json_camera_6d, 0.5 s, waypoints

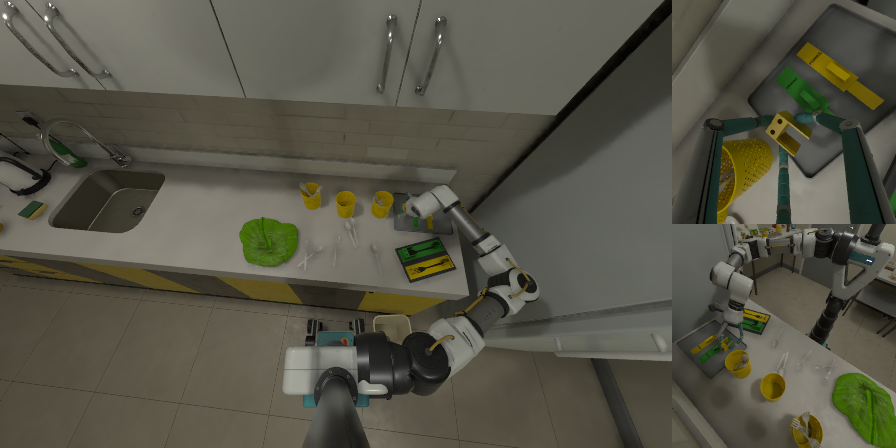R 349 -79 1100, 10 -5 99, 16 99 3, 35, tips 0 -22 198, 22 12 199, -22 12 199. Base. Camera 1005, -1 -48 -88
{"arm": {"position": [0.349, -0.079, 1.100], "rotation": [0.983, -0.153, -0.105, 0.157, 0.987, 0.033], "gripper": 0.035, "thumb": [0.000, -0.022, 0.198], "index": [0.022, 0.012, 0.199], "middle": [-0.022, 0.012, 0.199]}, "base": [0.000, 0.000, 0.000]}

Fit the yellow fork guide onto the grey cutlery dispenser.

{"arm": {"position": [0.349, -0.001, 1.034], "rotation": [0.472, -0.868, -0.155, 0.868, 0.489, -0.092], "gripper": 0.021, "thumb": [0.000, -0.017, 0.197], "index": [0.007, 0.008, 0.195], "middle": [-0.007, 0.008, 0.195]}, "base": [0.001, 0.000, 0.000]}
